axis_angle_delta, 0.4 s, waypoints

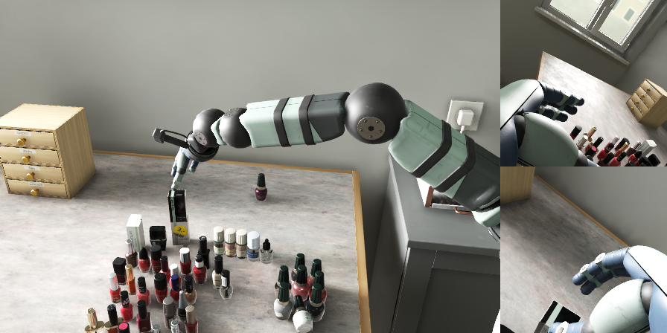R 698 -375 167, 40 12 -91, 22 -98 -3, 41, tips 13 12 105, 20 66 105, 6 66 106, -8 34 55. L 536 96 228, 22 -97 -15, -97 -22 4, 81, tips 13 10 103, 18 -89 104, 3 -89 105, -11 -90 102. Camera 401 441 665, 15 -86 -48, -99 -17 0

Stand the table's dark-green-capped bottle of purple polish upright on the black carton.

right position: -9.4 -10.8 -0.2; rotation: -0.94 0.07 0.34 3.6; gripper: 4.4; thumb: 0.0 -0.1 0.0; index: 0.0 0.1 0.0; middle: 0.0 0.1 0.0; ring: 0.0 0.0 0.0
left position: 0.0 0.0 0.0; rotation: 0.61 -0.79 -0.07 0.1
